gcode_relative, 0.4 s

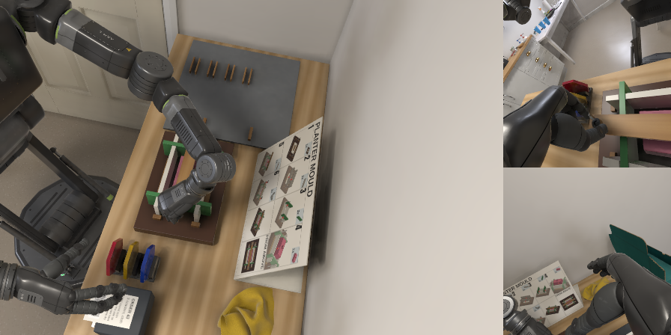R 535 -197 384, 30 82 -48, 94 -33 3, 96, tips 15 -12 123, 21 106 124, 4 106 125, -13 107 122, -28 104 102. L 521 45 136, 1 -1 -100, 66 75 0, 10, tips 35 -31 123, 14 -68 126, 7 -43 71, -10 -41 63, -21 -39 57. Base. Camera 807 -281 1151, -15 47 -87, 88 46 10

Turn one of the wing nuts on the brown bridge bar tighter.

T1 G91 G1 X-0.9 Y0.4 Z0.4
T2 G91 G1 X2.9 Y-2.8 Z0.5 A-0.6 B-0.2 C1.9 S7.0
T2 M100 (thumb) 0.1 1.4 0.3
